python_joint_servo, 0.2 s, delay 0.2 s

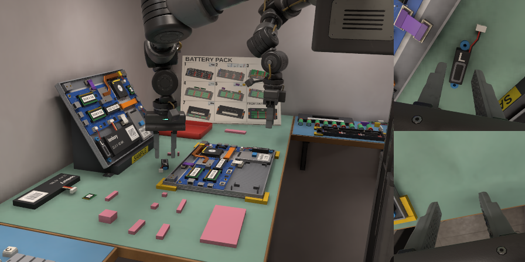R joints 75 52 -123 136 -61 -38 -17, 267 -323 898, 0 0 -100, 5 -100 0, 50. L joints 73 -3 -108 64 -68 -8 94, 512 18 860, 0 0 -100, 90 43 0, 34. Torso joints 872. Base. Camera 95 987 1222, 30 -91 -27, -95 -32 3
right.servo_j([1.300, 0.911, -2.152, 2.369, -1.070, -0.669, -0.289])
right.gripper.move(0.050)
left.servo_j([1.270, -0.044, -1.878, 1.126, -1.184, -0.147, 1.636])
left.gripper.move(0.034)
torso.move(0.872)
base.move(0.000, 0.000, 0.000)

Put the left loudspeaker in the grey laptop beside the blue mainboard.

left.servo_j([1.236, -0.062, -1.897, 1.064, -1.149, -0.151, 1.597])
